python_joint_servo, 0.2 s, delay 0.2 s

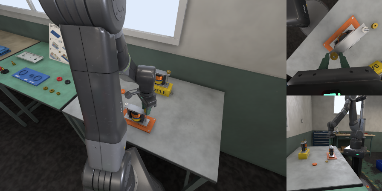R joints 36 24 115 0 42 53, 285 -248 935, -1 0 -100, 100 0 -1, 32. Torso joints 466. Base. Head -27 47. Camera -98 -37 1508, 61 -31 -73, -45 -89 0
arm.servo_j([0.636, 0.415, 2.001, -0.003, 0.733, 0.933])
arm.gripper.move(0.032)
torso.move(0.466)
base.move(0.000, 0.000, 0.000)
head.move(-0.470, 0.815)

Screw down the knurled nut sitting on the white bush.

arm.servo_j([0.638, 0.417, 1.999, -0.001, 0.733, 1.420])
arm.gripper.move(0.000)
head.move(-0.467, 0.814)
